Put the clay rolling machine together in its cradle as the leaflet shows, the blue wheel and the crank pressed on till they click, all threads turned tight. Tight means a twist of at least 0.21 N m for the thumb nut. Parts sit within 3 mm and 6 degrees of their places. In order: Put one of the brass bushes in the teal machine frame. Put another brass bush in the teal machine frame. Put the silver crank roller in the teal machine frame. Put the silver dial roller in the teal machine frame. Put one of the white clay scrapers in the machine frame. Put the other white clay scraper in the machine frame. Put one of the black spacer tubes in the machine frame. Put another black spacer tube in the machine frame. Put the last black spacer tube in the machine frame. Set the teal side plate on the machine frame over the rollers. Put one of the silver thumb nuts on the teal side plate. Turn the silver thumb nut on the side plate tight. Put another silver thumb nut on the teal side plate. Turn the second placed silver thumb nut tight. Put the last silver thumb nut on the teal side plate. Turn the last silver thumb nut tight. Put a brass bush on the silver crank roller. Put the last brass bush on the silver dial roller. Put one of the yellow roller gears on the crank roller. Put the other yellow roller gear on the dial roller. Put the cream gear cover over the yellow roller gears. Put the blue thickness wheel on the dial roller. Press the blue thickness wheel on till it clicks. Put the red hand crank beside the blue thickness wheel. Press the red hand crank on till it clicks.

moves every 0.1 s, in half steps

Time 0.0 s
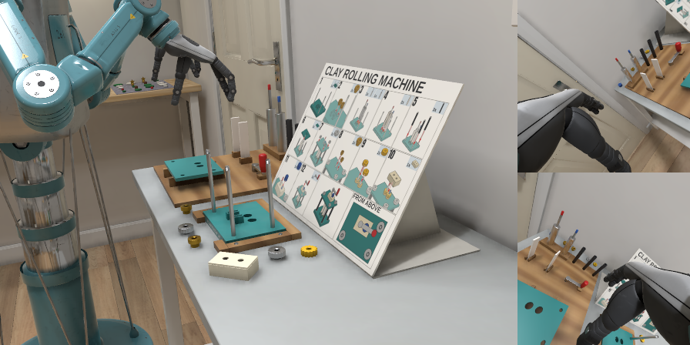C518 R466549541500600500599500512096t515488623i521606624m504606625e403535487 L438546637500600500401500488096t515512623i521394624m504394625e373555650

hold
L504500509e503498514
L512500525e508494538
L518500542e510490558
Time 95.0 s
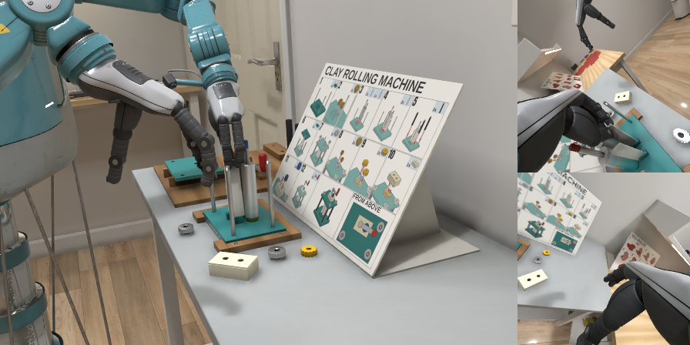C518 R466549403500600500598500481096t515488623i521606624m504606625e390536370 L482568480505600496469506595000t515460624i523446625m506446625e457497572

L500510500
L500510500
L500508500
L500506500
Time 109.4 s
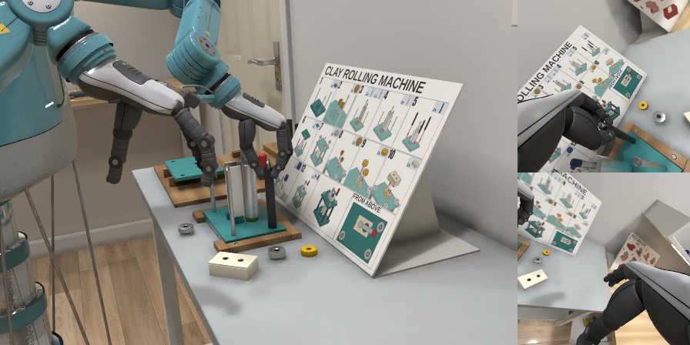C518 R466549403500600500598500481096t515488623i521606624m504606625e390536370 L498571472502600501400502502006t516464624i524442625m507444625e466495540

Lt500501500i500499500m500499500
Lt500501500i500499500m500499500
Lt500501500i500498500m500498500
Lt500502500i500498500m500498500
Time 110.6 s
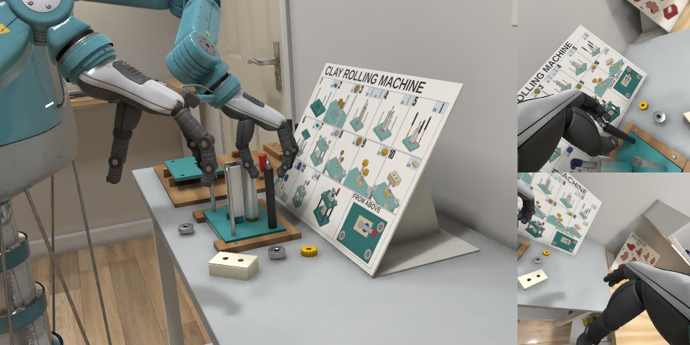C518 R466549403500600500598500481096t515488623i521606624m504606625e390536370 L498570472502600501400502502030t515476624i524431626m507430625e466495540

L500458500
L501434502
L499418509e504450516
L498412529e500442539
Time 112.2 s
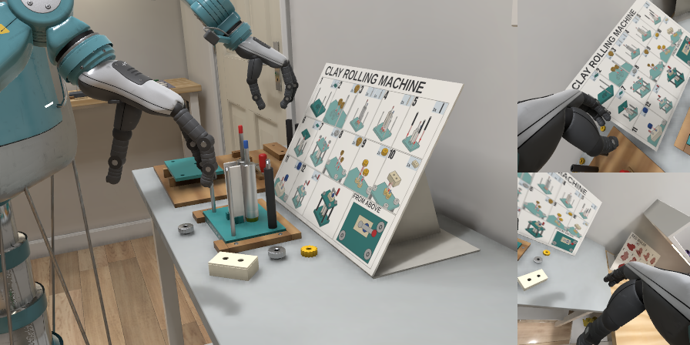C518 R466549403500600500598500481096t515488623i521606624m504606625e390536370 L504552533501600501400501502030t515476624i524431626m507430625e442481593

L541514596e461502532
L541516596e472502522
L542516593498498501500e477500518
L536524583
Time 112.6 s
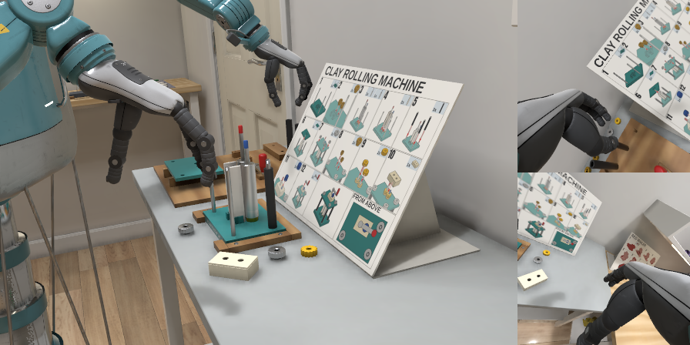C518 R466549403500600500598500481096t515488623i521606624m504606625e390536370 L513556554500600500400500502030t515476624i524431626m507430625e436482598

L530532566
L517538538
L506536515
L501522502
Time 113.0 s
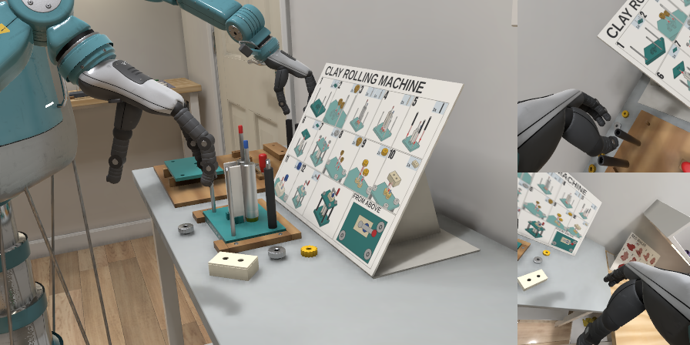C518 R466548403500600500598500481096t515488623i521606624m504606625e390536370 L517563563500600500400500501030t515476624i524431626m507430625e436484598

hold
hold
hold
hold
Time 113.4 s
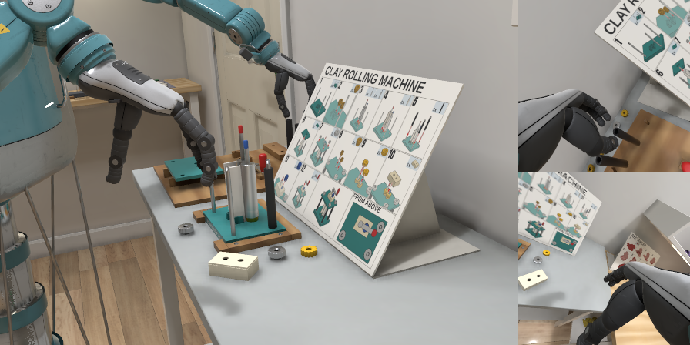C518 R466549403500600500598500481096t515488623i521606624m504606625e390536370 L517564563500600500400500501030t515476624i524431626m507430625e436484598

L499518498
L500536494
L500540496
L501534497
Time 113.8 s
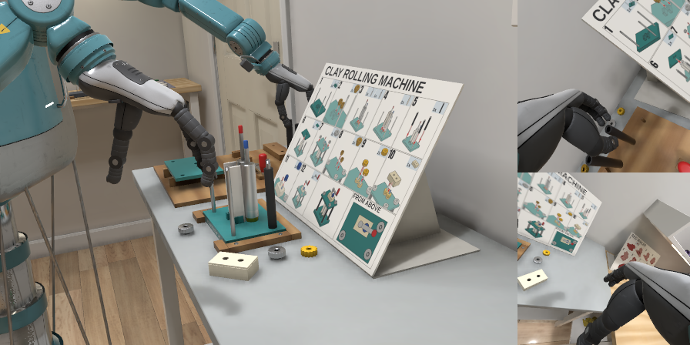C518 R466549403500600500598500481096t515488623i521606624m504606625e390536370 L517571562500600500400500501030t515476624i524431626m507430625e438487596

L499520498
L500506500
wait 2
Lt500498500i500503500m500503500
Lt500495500i500506500m500505500
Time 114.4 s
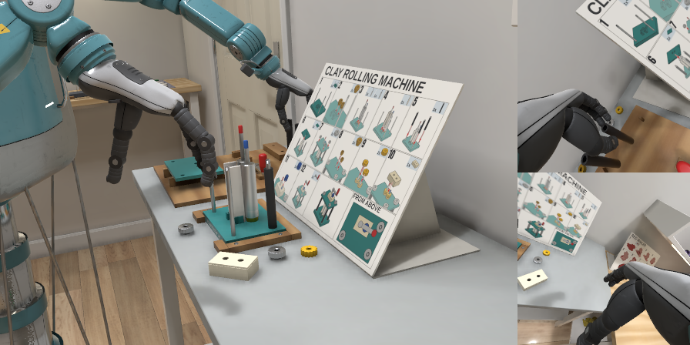C518 R466549403500600500598500481096t515488623i521606624m504606625e390536370 L517572562500600500400500501027t515475624i524432626m507432625e439488595

Lm500505500
Lt500496500i500506500m500505500
Lt500496500i500506500m500505500
Li500506500m500505500
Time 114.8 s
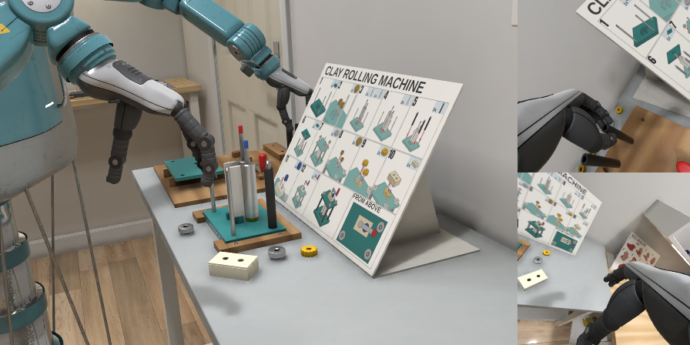C518 R466549403500600500598500481096t515488623i521606624m504606625e390536370 L517572562500600500400500501015t516469624i524440626m507439625e439488595

Lt499496500i500506500m500506500
Lt499496500i500506500m500506500
Lt500501500i500507500m500503500
Lt500496499i499503499m499502499
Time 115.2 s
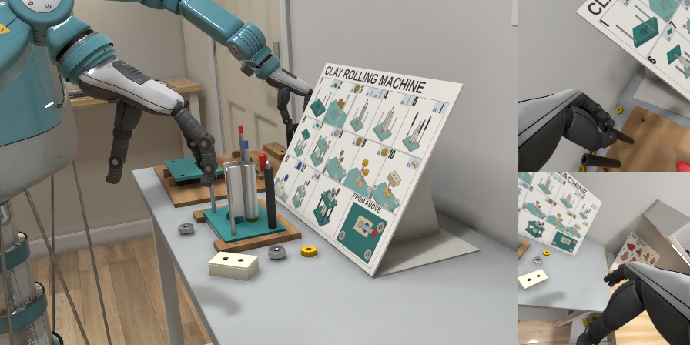C518 R466549403500600500598500481096t515488623i521606624m504606625e390536370 L517572562500600500400500501009t515469625i525446627m507443626e439488596

Lt501488496i498504497m499505497
Lt502481494i498505497m499507496
L500496500t502485496i499505498m500506497
L500480500t501487496i499506498
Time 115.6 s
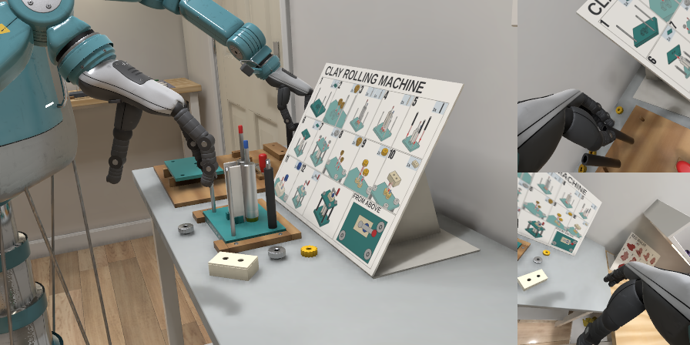C518 R466549403500600500598500481096t515488623i521606624m504606625e390536370 L517572562500600500400500501006t516466624i524445626m506443625e439488596

L500458500t500489496m500507497
L497434497
L492420490e479468517
L478420472
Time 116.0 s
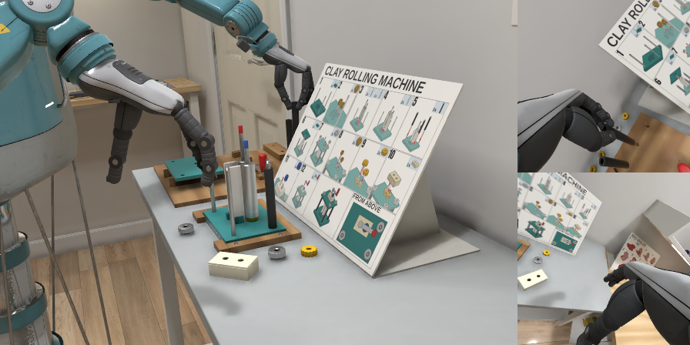C518 R466548403500600500598500481096t515488623i521606624m504606625e390536370 L516557561500600500400500501006t515466624i524446626m506443625e435483599

L462432450
L448454432t501487496i498506497
L442474422t501485495i498507497m499508496
L439486419t501483495i498508497m499509496
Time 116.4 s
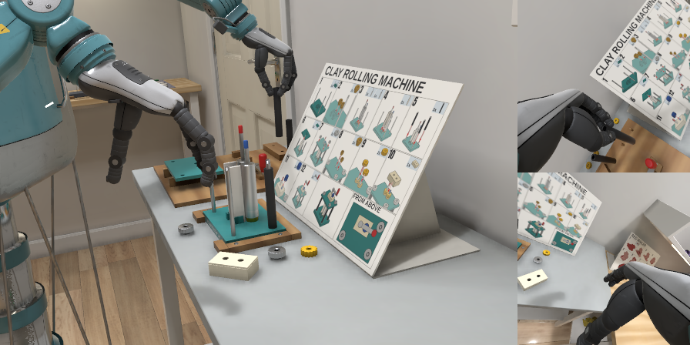C518 R466549403500600500598500481096t515488623i521606624m504606625e390536370 L504548546500600500400500501006t515466624i524446625m506443625e433481600

L436488417t501482494m499510495e520494486
L436488417t501483494e530490478
L439488419
L439488419
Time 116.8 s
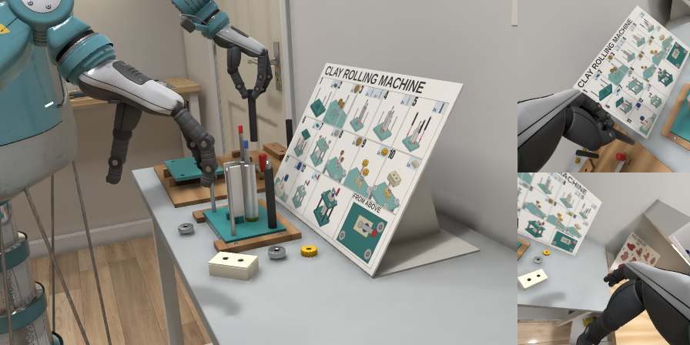C518 R466549403500600500598500481096t515488623i521606624m504606625e390536370 L490545528500600500400500501005t516465624i524446625m506443625e438479596

L438488417
L443488413e562490438
L450486410
L461482406
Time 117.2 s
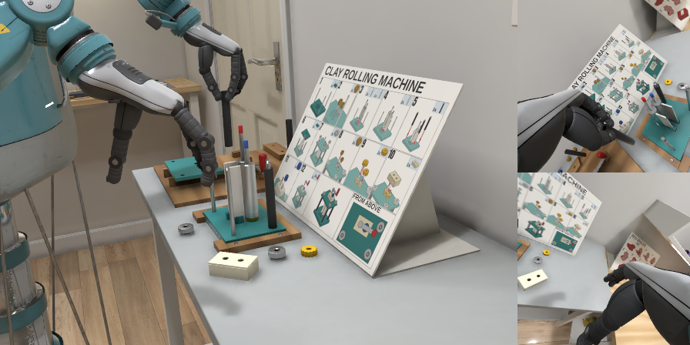C518 R466549403500600500598500481096t515488623i521606624m504606625e390536370 L479542509500600500400500501005t516465624i524446625m505443625e451478583

L473482403
L487480400e556486395
L500478399e544482393
L511478399e534486399
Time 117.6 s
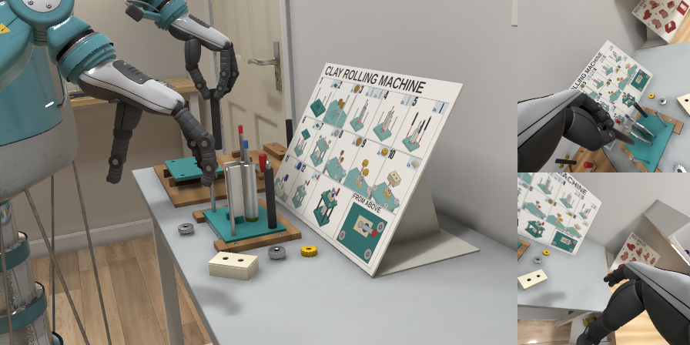C518 R466548403500600500598500481096t515488623i521606624m504606625e390536370 L477538487500600500400500501005t516465624i524446625m505443625e463475561

L516478402e524492401
L519480409e516492413
L517482421
L511498444t500484494i497509496
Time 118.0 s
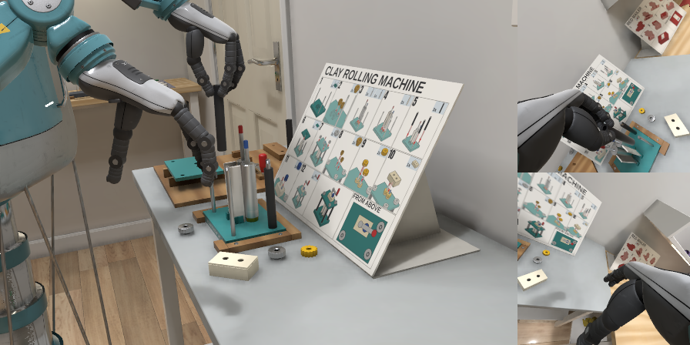C518 R466549403500600500598500481096t515488623i521606624m504606625e390535370 L480534469500600500400500501005t516465624i524446625m505443625e467473542

L506514470
L504514488t499487495i498507497m500508496
Lt499489497i499505498m501507497
hold
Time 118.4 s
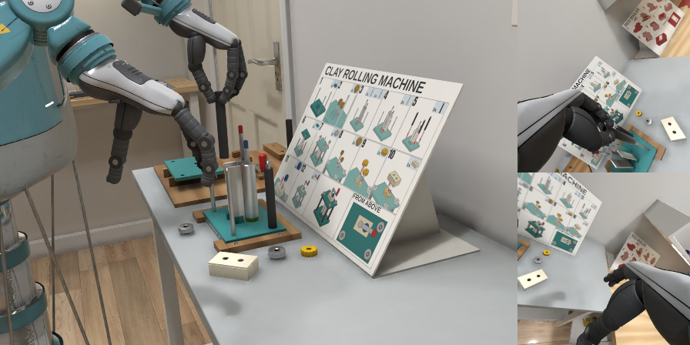C518 R466549403500600500598500481096t515488623i521606624m504606625e390535370 L481536466500600500400500501006t514466624i524446625m507443625e467475538

Lt500488496m500507497
hold
hold
L500502500502500499500
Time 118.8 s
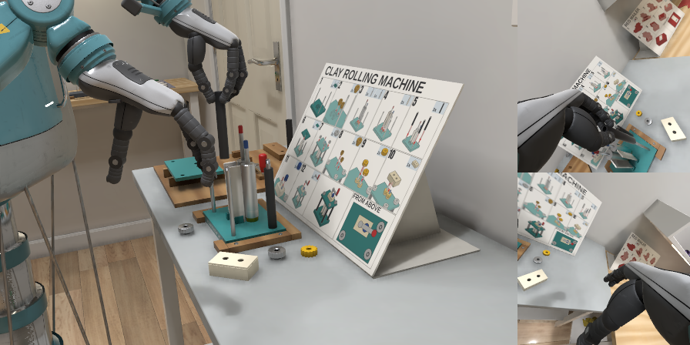C518 R466549403500600500598500481096t515488623i521606624m504606625e390535370 L481536466500600500400500501006t514466624i524446625m507443625e467475538

L499506498504500499500
L501510497504500499500t501487496
L501510497504500499500
L501510497504500499500
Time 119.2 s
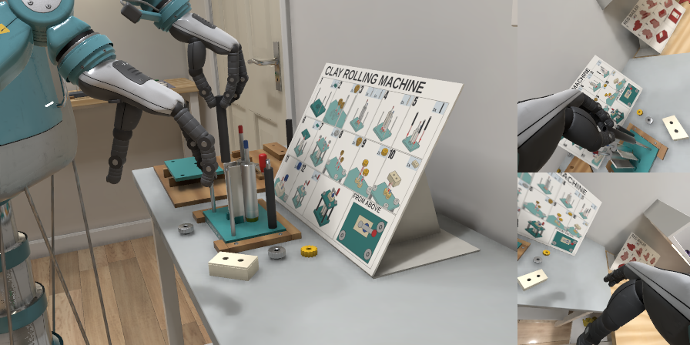C518 R466549403500600500598500481096t515488623i521606624m504606625e390535370 L481538466501600503400501501006t514466624i524446625m507443625e467476536

L499510498504500499500
L500508500
L500506500
L500504500
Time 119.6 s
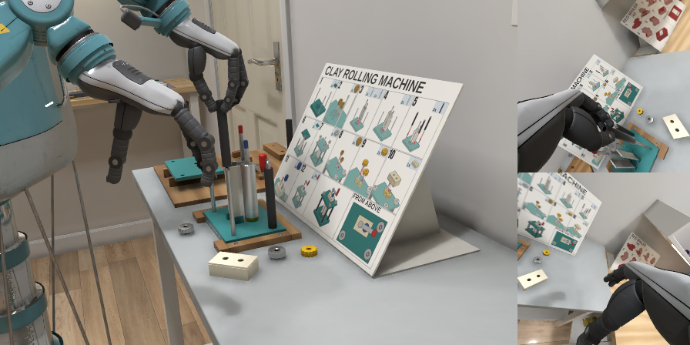C518 R466549403500600500598500481096t515488623i521606624m504606625e390535370 L481540466502600504400502501006t514466624i524446625m507443625e467477535

L500506500
L500508500
L500508500
L500508500
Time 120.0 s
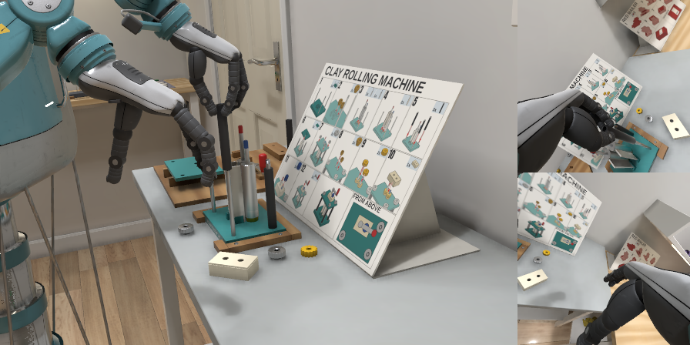C518 R466549403500600500598500481096t515488623i521606624m504606625e390535370 L481541466502600504400502501006t514466624i524446625m507443625e467478535

Lt502487496m499508496
hold
hold
L500518500
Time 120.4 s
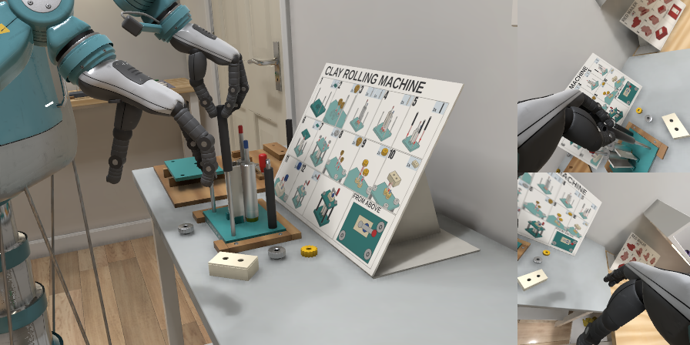C518 R466549403500600500598500481096t515488623i521606624m504606625e390535370 L481542466502600504400502501006t515466624i524446625m506443625e467478535

L500538500
L500554500e500526489
L500562500e499528487
L499566498
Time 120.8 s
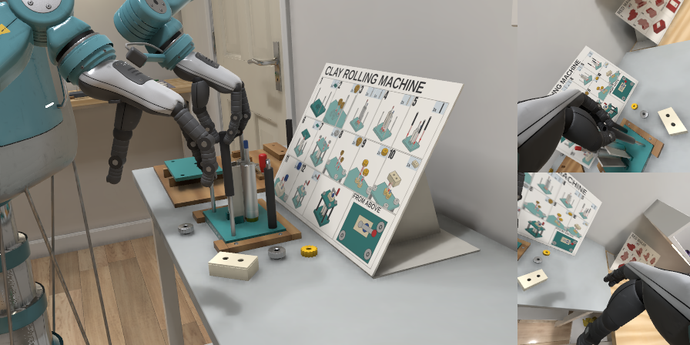C518 R466549403500600500598500481096t515488623i521606624m504606625e390536370 L481553466501600505400501501006t515466624i524446625m506443625e467483533

L500566500
L500562500
L500554500
L500540500
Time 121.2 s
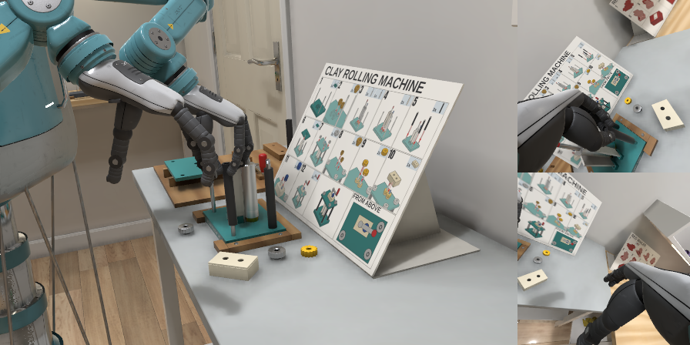C518 R466549403500600500598500481096t515488623i521606624m504606625e390536370 L481567466501600504400501501006t515466624i524446625m506443625e467492531

L500526500
L500516500
L500514500
hold
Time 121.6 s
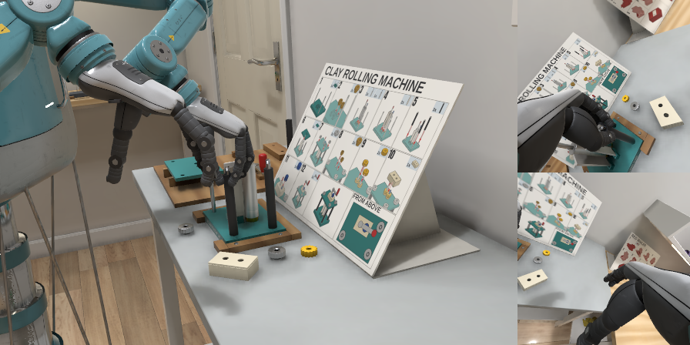C518 R466549403500600500598500481096t515488623i521606624m504606625e390536370 L481571466502600504400501501006t515466624i524446625m506443625e466495531

hold
hold
Lt500493498i499503499m500504498
L500500500t500501500i500501500m500501500
Li500499500m500499500
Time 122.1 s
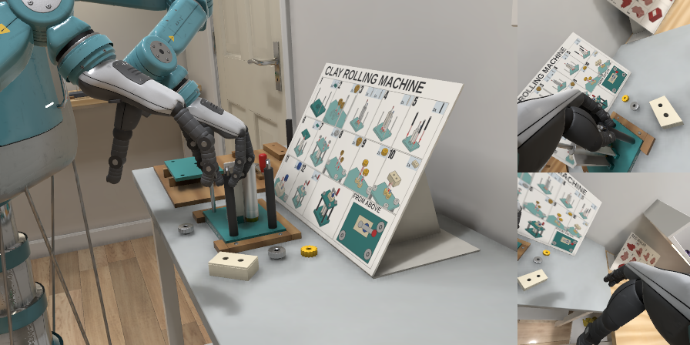C518 R466549403500600500598500481096t515488623i521606624m504606625e390536370 L481571466502600504400502501008t515467624i524446625m506442625e466495531

Lt500501500i500498500m500498500
Lt500501500i500497500m500498500
Lt500503500i500497500m500497500
Lt500508500i500488500m500491500
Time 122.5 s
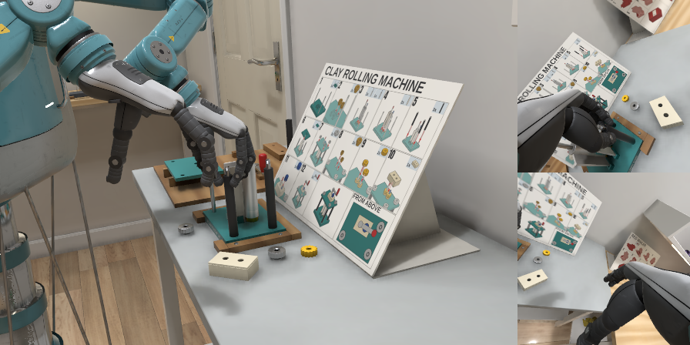C518 R466549403500600500598500481096t515488623i521606624m504606625e390536370 L481571466502600504400502501013t515469624i524443625m506440626e466495531

Li500488500m500491500
hold
hold
Lt501500500
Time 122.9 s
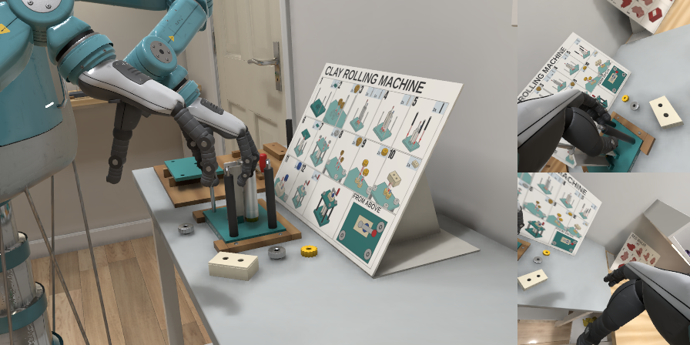C518 R466549403500600500598500481096t515488623i521606624m504606625e390536370 L481571466502600504400502501030t514476624i524431625m506431626e466495531

hold
L500488500e502486499
L500468500m501500500e504474505
L501442502e506462510
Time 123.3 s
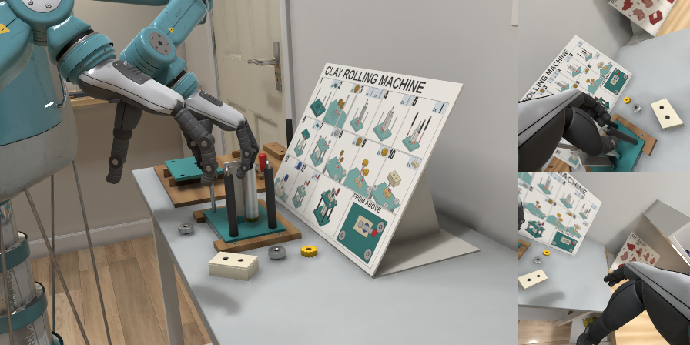C518 R466548403500600500598500481096t515488623i521606624m504606625e390536370 L481568465502600504400502501030t515475624i524431625m506431626e466493531

L502418506e506450517
L507410523e505444535
L514414546e501444559
L519438572e496456585
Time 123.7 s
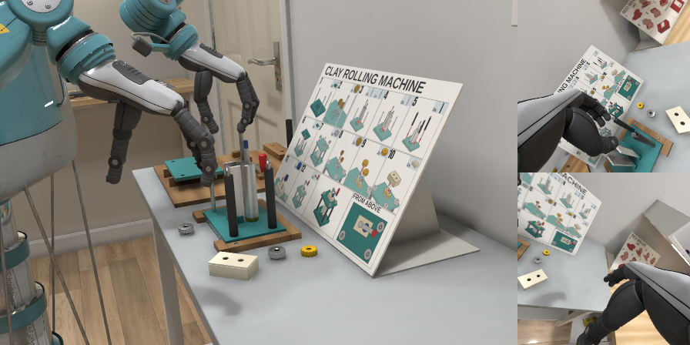C518 R466549403500600500598500481096t515488623i521606624m504606625e390535370 L483548473502600504400502501029t515475624i524431625m507431626e467481539

L525470593e488474603
L531496602498500501500e479492607
L529512604e471498608
L530516606e462504602
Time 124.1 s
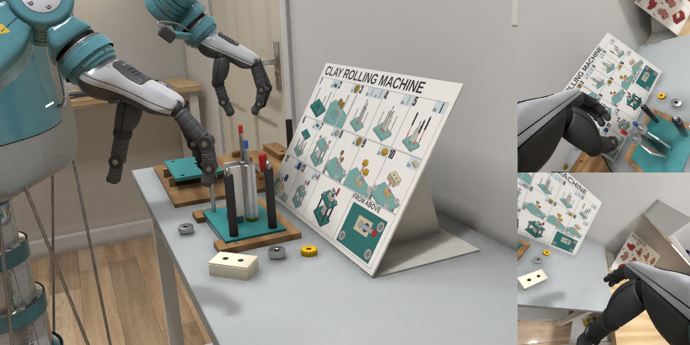C518 R466549403500600500598500481096t515488623i521606624m504606625e390536370 L489547492502600503400502502029t515475624i524431625m507431626e463478561

L530518606e456504596
L528520605499500503500e449502595
L528518605e443508586
L529518604e440508579
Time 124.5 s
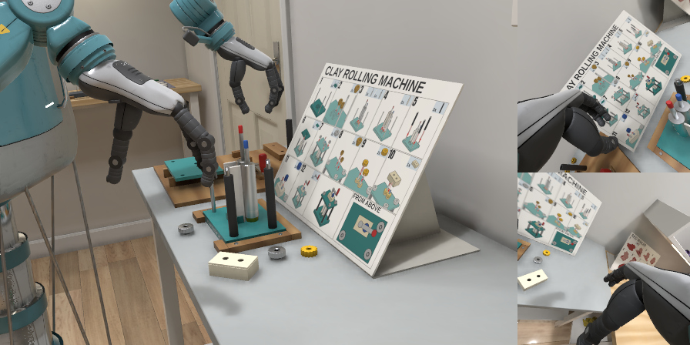C518 R466549403500600500598500481096t515488623i521606624m504606625e390536370 L495551515500600502400500502029t515475624i524431625m507431626e452479582

L530516606499500498500e439504569
L529518604
L529518604498500501500
L529518604
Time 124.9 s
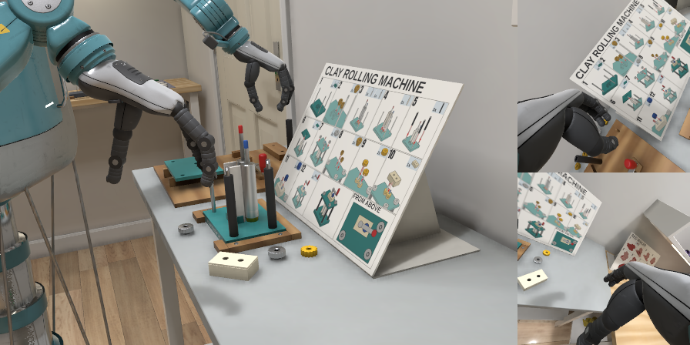C518 R466549403500600500598500481096t515488623i521606624m504606625e390536370 L501554538500600501400500502029t515475624i524431625m507431626e439481596

L530518606
L530518606
L529518604
L528516601498500501500e477500513
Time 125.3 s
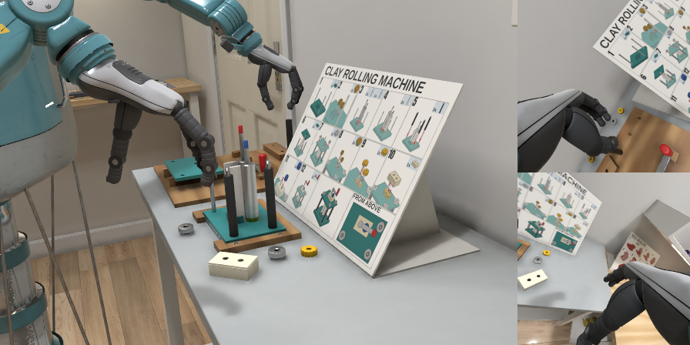C518 R466548403500600500598500481096t515488623i521606624m504606625e390536370 L508559563500600501400500502029t515475624i524431625m507431626e429483602

L526514595e484496508
L520516574
L511526545
L506524521
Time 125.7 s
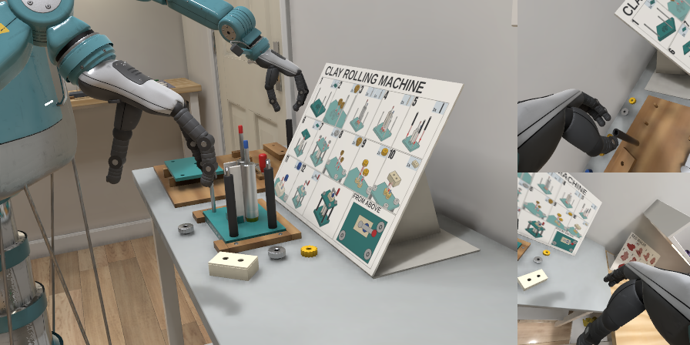C518 R466549403500600500598500481096t515488623i521606624m504606625e390535370 L512563577500600500400500502029t515475624i524431625m507431626e428483603

hold
L501502502
hold
hold
hold
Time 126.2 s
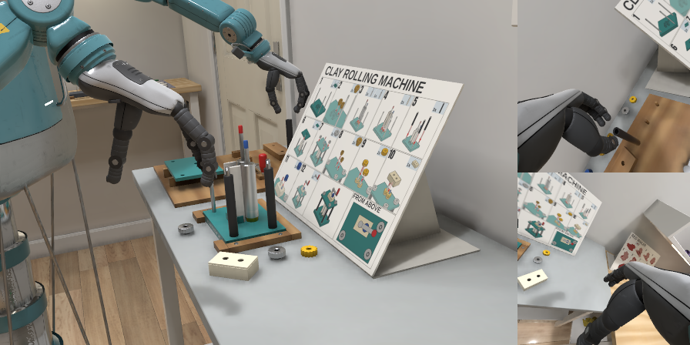C518 R466549403500600500598500481096t515488623i521606624m504606625e390535370 L512564577500600500400500502029t515475624i524431625m507431626e428483603

L499518496
L500536496
L501540497
L499532498
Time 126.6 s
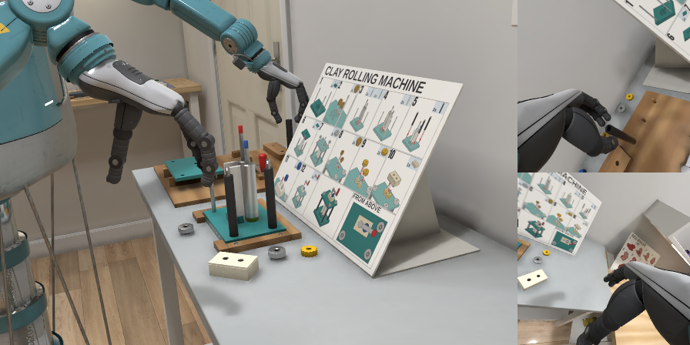C518 R466549403500600500598500481096t515488623i521606624m504606625e390535370 L512571577500600500400500502029t515475624i524431625m507431626e430485601

L499518498
L500506500
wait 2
Lt500496500i500505500m500506500
hold
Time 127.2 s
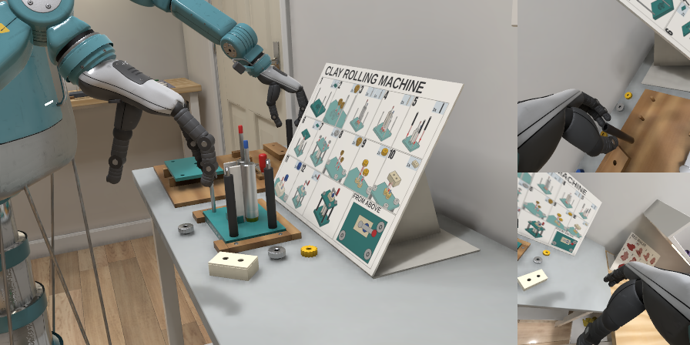C518 R466549403500600500598500481096t515488623i521606624m504606625e390535370 L512572577500600500400500502027t515475624i524432625m507432626e431485601

Lt500496500i500505500m500506499
Lt500497500i500505500m500506499
Lt500497500i500505500m500505500
Lt500497500i500505500m500504500
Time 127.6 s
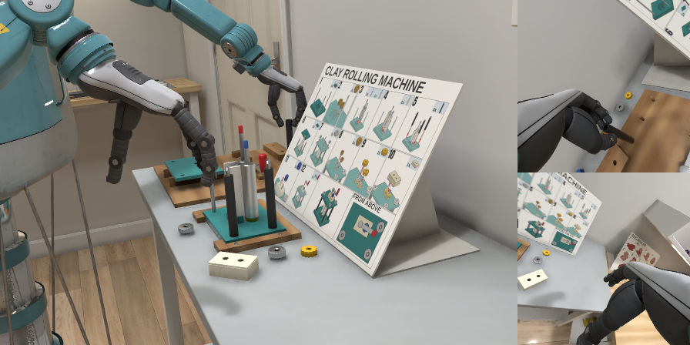C518 R466549403500600500598500481096t515488623i521606624m504606625e390535370 L512572577500600500400500502015t516470624i524439625m507440625e431485601

Lt500496500i500505500m500505500
Lt500496500i500506500m500505500
Lt500501500i500506500m500502500
Lt500496499i499502499m499502499
